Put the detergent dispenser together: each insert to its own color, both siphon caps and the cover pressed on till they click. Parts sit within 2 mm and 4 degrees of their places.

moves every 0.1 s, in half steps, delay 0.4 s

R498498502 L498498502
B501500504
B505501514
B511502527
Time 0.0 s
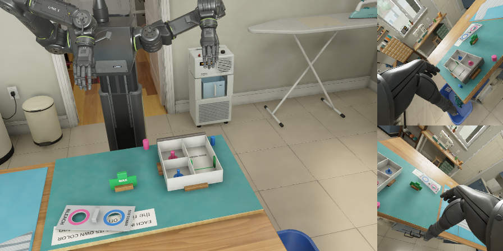C532 R415623521500600500500500400080t513490603i518589604m503590605r489590602l476588586e344562570 L516618548500600500500500600081t513510603i518411604m503410605r489410602l476412586e528595643

B516503541
R500502498 B520504553
B524505563
B527506571
B529507576
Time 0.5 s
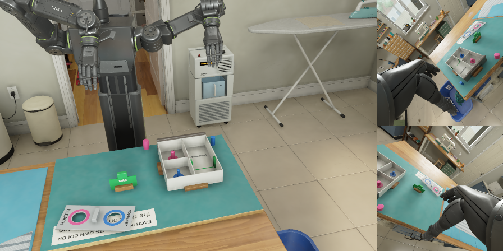C532 R421622519500600500505500400080t513490603i518589604m503590605r489590602l476588586e347562565 L521618552500600500495500600081t513510603i518411604m503410605r489410602l476412586e529595645

B529507578
B529507578
B528507575
B526506569
B522505560
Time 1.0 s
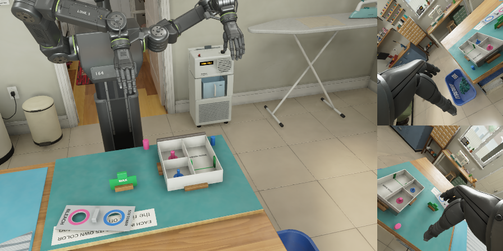C532 R454623512500600500529500404080t513490603i518589604m503590605r489590602l476588586e369562541 L542618569500600500471500596081t513510603i518411604m503410605r489410602l476412586e527595661

B518504550
B514503538
B510502524
B504501510
hold
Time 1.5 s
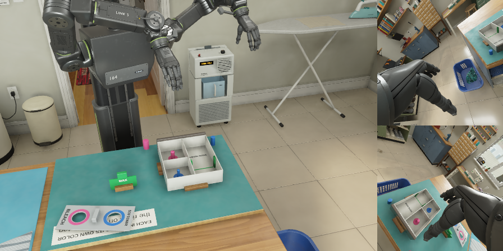C532 R488623515500600500552500415080t513490603i518589604m503590605r489590602l476588586e399562522 L560618592500600500448500585081t513510603i518411604m503410605r489410602l476412586e521595678

L494498501
hold
hold
hold
hold
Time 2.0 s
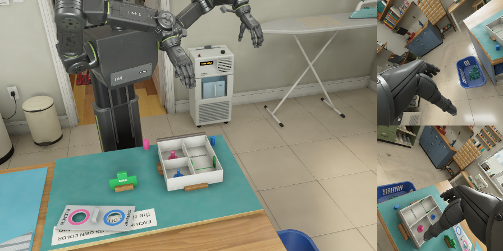C532 R496623517500600500557500418080t513490603i518589604m503590605r489590602l476588586e409562517 L563618598500600500443500582081t513510603i518411604m503410605r489410602l476412586e519595683

hold
hold
hold
Rr500499500
Ri501500500m501500500r500483501l501493503
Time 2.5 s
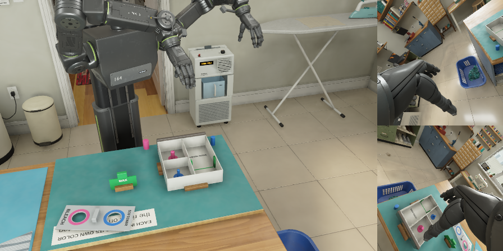C532 R496623517500600500557500418080t513490603i518589604m503590605r489590602l476588586e409562517 L563618598500600500443500582081t513510603i518411604m503410605r489410602l476412586e519595682

Ri502500500r501456489l503469505
Rm502500500r502447464l506449488
Rr502464455l505454464
Rr501487466l505477461
Rl501497476
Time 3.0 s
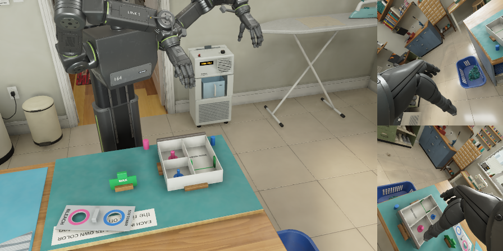C532 R496623517500600500557500418080t513490603i518589604m504590605r490579603l477583588e409562517 L562618598500600500443500582081t513510603i518411604m503410605r489410602l476412586e519595682

Rr500500496l500501494
R494502501500498500500t500502501i500495501m500497500r500501498l500500497
R482518502500488500500t500508501i500489501m500492500l500500498
R466536502500476500500t500511501i500486501m500488500r500500499
R453552503500464500500t500512501i500488500m500488500
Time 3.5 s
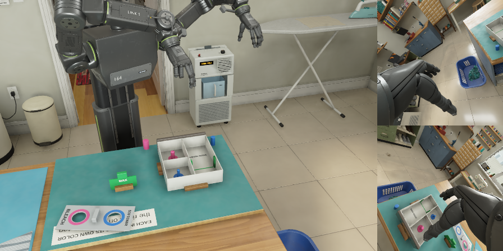C532 R496623517500600500557500418080t513489603i520589604m505590605r491533557l482532553e409562517 L562618598500600500443500582081t513510603i518411604m503410605r489410602l476412586e519595682

R449558502502456500500t500512500i500491500m500488500
R449556502502452500500t500505500i500496500m500495500
R453552505502450500500t500504500i500497500m500495500e447534456
R457550505500450502500t500506500i500497500e450534460
R459546505500450502500t501526496i499488498m500488497r500500498l500500498e452536464
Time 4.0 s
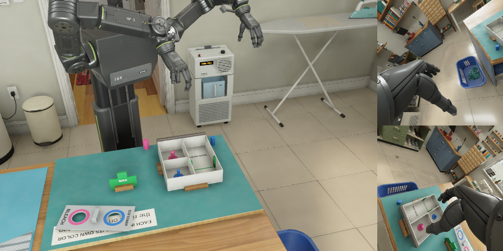C532 R491628518500600500567500426060t513502605i520573606m505576605r492534555l482533550e405564514 L562618598500600500443500582081t513510603i518411604m503410605r489410602l476412586e519595682

R459544503502450502500t500502500i501500500m500499500r500500501l501500500e452542464
R461542504502450500500i501503500r500500501l500500501e452544464
R462542502502450500500l500500501e455544467
R464542502500450500500e459544471
R464542502500450500500e461544473
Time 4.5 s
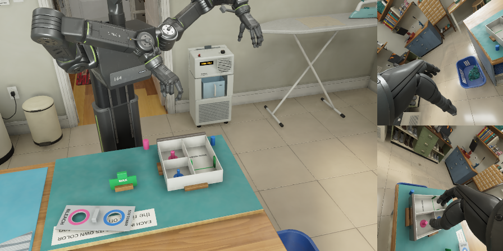C532 R483638518499600500587501450040t513514604i519566605m505568605r492534555l482533550e395571505 L562618598500600500443500582081t513510603i518411604m503410605r489410602l476412586e519595682

R463540504500450500500
R463540504502450502500
R463540504502450502500
R464540502500450502500
R466540502500448500500
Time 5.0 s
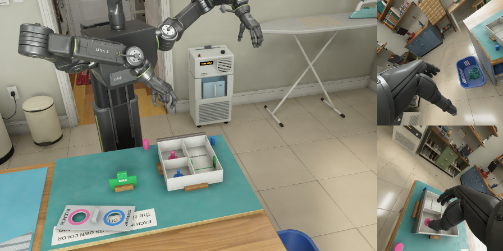C532 R476648519499600500599501487047t513510605i520569605m505569605r492534556l482533550e386580499 L562618598500600500443500582081t513510603i518411604m503410605r489410602l476412586e519595682

R464542502500448500500
R463544504500448500500
R463546504500450500500
R463548504500450500500e485550488
R463550504500450500500
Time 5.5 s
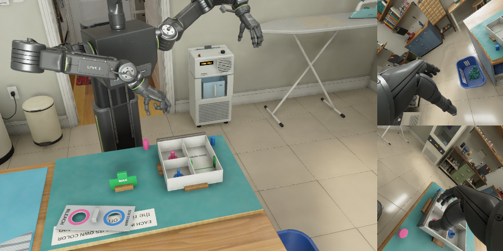C532 R469655519498600500598502518047t513510605i520569605m505569605r492534556l482533550e379589494 L562618598500600500443500582081t513510603i518411604m503410605r489410602l476412586e519595682

R463554504500450500500
R463558504500450500500
R466562502500454500500
R472558503498462500500
R480550502498470500500
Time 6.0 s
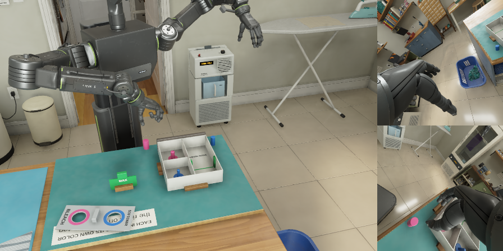C532 R462666520498600499584503554047t513510605i520569605m505569605r492534556l482533550e375600491 L562618598500600500443500582081t513510603i518411604m503410605r489410602l476412586e519595682

R488534501
R494518501
hold
hold
hold
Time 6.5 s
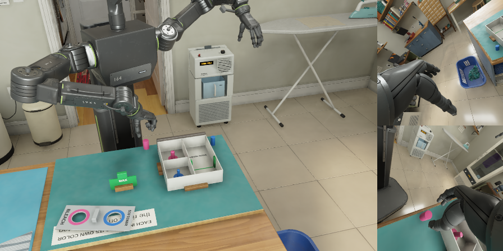C532 R456677520498600498566503575047t513510605i520569605m505569605r492534556l482533550e374610490 L562618598500600500443500582081t513510603i518411604m503410605r489410602l476412586e519595682

hold
hold
hold
R496498502
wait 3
R498514500t500503500i500497500m500497500e508500499
R498532502t500509500i500491500m500492500
R500548502t500512500i500488500m500488500
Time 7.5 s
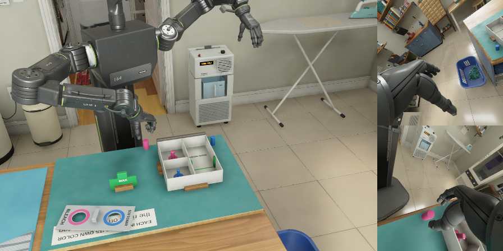C532 R456679520498600497564503577047t513510605i520569605m505569605r492534556l482533550e374612489 L562618598500600500443500582081t513510603i518411604m503410605r489410602l476412586e519595682

R498554502t500512500i500488500m500488500
R498544502t500511500i500488500m500488500
R498528500500500500500t500502500i499499500m500499500
R498514502t500505498i499498499m500498499r500500499l500500499
Rt501510497i499497499m500497498r500500497l501500498
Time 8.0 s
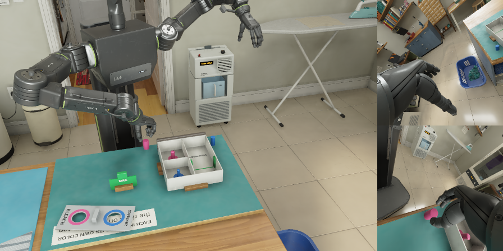C532 R456684521498600497564503577028t513519605i520559605m505560605r492534556l482533550e376613489 L562618598500600500443500582081t513510603i518411604m503410605r489410602l476412586e519594683

Rt501511497i499495499m500495498
Rt501511497i499494498m500494498l501500498
Ri499494498r500500498l501500498
Rr500500498
R498488500500504500500r500500498l500500498
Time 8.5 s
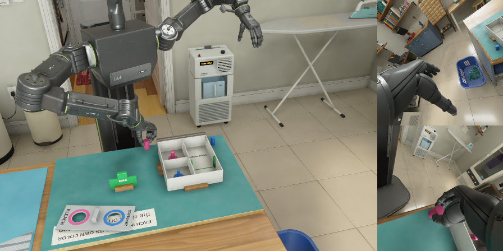C532 R456689521498600498564503577017t513525604i520554605m505555605r492534555l482533549e377616489 L562618598500600500443500582081t513510603i518411604m503410605r489410602l476412586e519594683

R498466500500514500500
R500446498500526500500r500500498l500500498e481462506
R504434496500538500500e479452508
R507436495500544500500e481448510
R513440491500548500500r500501498l500501499
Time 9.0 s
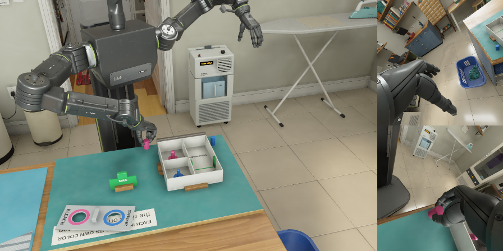C532 R456688521498600498565503576016t513525604i520553605m506554605r492533551l483533546e377616489 L562618598500600500443500582081t513510603i518411604m503410605r489410602l476412586e519594683

R515450488500550500500
R520456484500550500500
R524462483500550500500
R526468481500550500500
R529474479500550498500r500501499l500501499
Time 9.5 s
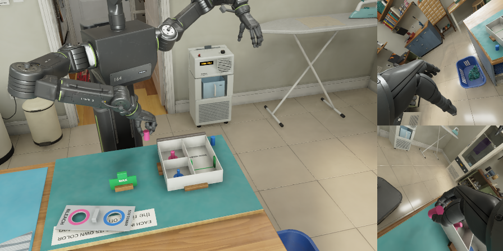C532 R458676519497600498583504556016t513525604i520553605m506554605r492534549l482533544e373607490 L562618598500600500443500582081t513510603i518411604m503410605r489410602l476412586e519595682

R531480477500552498500
R533484476500552498500
R535490474500550500500
R535494474500550500500r499501499
R535498474498550500500
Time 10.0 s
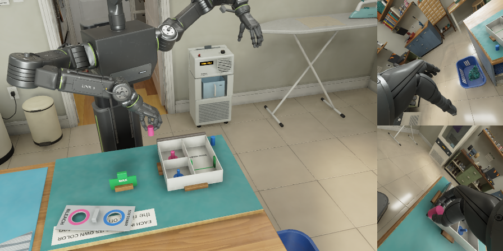C532 R463669515496600499597504524016t513525604i520553605m506554605r492535548l482534543e374599492 L562618598500600500443500582081t513510603i518411604m503410605r489410602l476412586e519595682

R535498474498552498500e543496497
R537500474498552498500e547498497
R537502472500550498500e549502497
R540508470500550500500e555506498
R540514470500550500500e557512498
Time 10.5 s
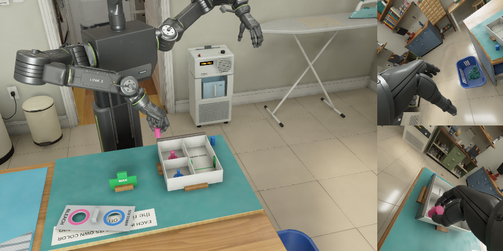C532 R470668511496600501600504493016t513525604i520553605m506554605r491536547l482535543e380597492 L562618598500600500443500582081t513510603i518411604m503410605r489410602l476412586e519595682

R540522470498548500500e562514501
R533530476498542498500
R524532483498534498500
R513530491498524498500
R504522496
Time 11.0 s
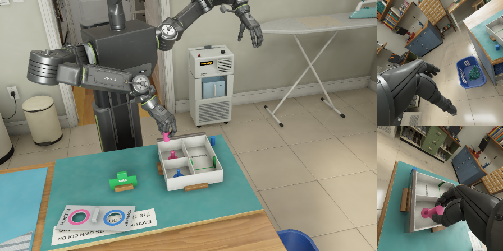C532 R479669504496600502589504455016t513525604i520553605m506554605r491536547l482535543e391597491 L562618598500600500443500582081t513510603i518411604m503410605r489410602l476412586e519595683

R498514500
R496508500
hold
hold
hold
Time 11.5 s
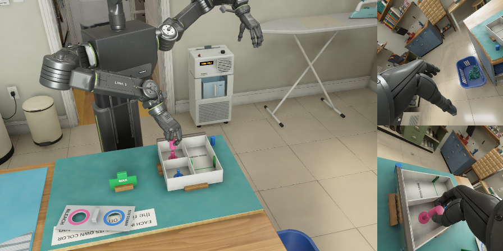C532 R483675501498600502579503439016t513525604i520553605m506554605r491536547l482535543e399601491 L562618598500600500443500582081t513510603i518411604m503410605r489410602l476412586e519595683

hold
R496502502
R494506501502500498500
R494510501
R494512499
R496512500
R496512500
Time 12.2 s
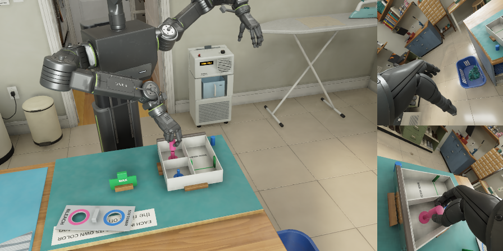C532 R483676501498600502579503439016t513525604i520553605m506554605r491536547l482535543e399602491 L562618598500600500443500582081t513510603i518411604m503410605r489410602l476412586e519595683

R498514500
R498514502
R498514502
R498514502
R496514500t500511497i500495499m499494498
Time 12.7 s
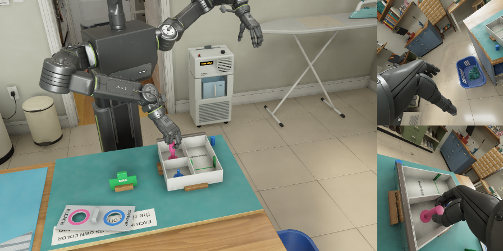C532 R483679501498600503579503439016t513525604i520553605m506554605r491536547l482535543e399604490 L562618598500600500443500582081t513510603i518411604m503410605r489410602l476412586e519595682

R496514500
R496514500
R498514500
R498514502
R498514502
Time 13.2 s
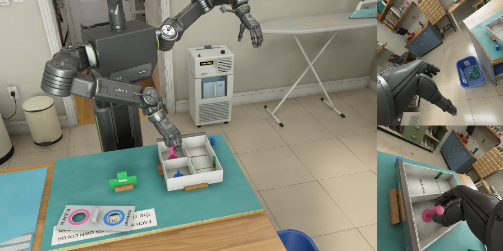C532 R483682501498600503579503439016t513525604i520553605m505554605r491536547l482535543e399606490 L562618598500600500443500582081t513510603i518411604m503410605r489410602l476412586e519595683

R496514502
R496514500e506504501
R496512500
hold
hold
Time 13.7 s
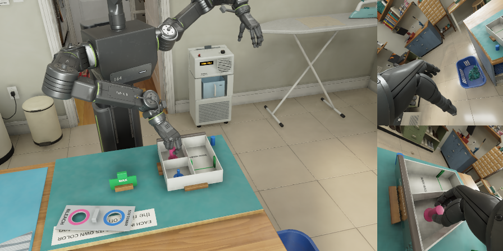C532 R483685501498600503579503439016t512525604i521553605m505554605r491536547l482535543e400608490 L562618598500600500443500582081t513510603i518411604m503410605r489410602l476412586e519595683

hold
hold
R498500502t500506498i499497499m500497499
Rt500501500i500499500m500499500
R498498502t500499500i500501500m500501500
